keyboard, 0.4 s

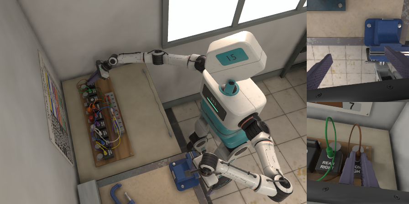R -484 1506 1121, -74 62 -24, -31 -1 95, 13. L 196 1295 369, 0 100 0, -45 0 89, 128. Base. Camera 1576, -2 85 53, 100 2 0

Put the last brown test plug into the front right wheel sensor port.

R> f1 z15
